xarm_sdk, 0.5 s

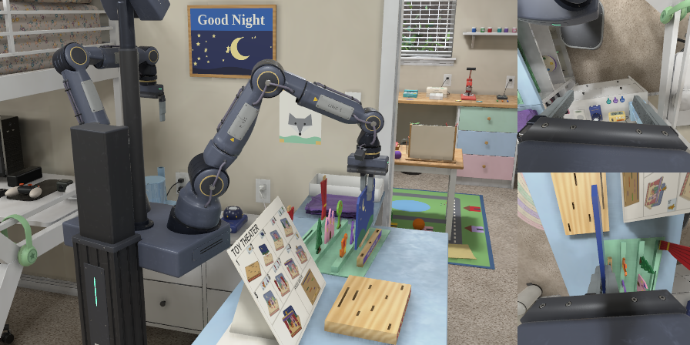R 280 -611 266, 1 0 -100, -17 99 0, 6. L 351 273 411, 0 0 -100, 0 100 0, 110. Base. Camera -1258 -1175 789, 82 50 -27, 52 -86 0
right.set_servo_cartesian([279.8, -611.4, 265.6, 179.8, 0.4, -170.5])
right.set_gripper_position(43)
left.set_servo_cartesian([351.3, 273.3, 410.7, -180.0, -0.2, -180.0])
left.set_gripper_position(850)
base.move(0.0, 0.0, 0.0)

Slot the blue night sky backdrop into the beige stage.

right.set_servo_cartesian([159.3, -640.0, 232.8, 179.8, 0.4, -170.0])
right.set_gripper_position(0)
left.set_servo_cartesian([351.2, 273.4, 410.7, -180.0, -0.1, -180.0])
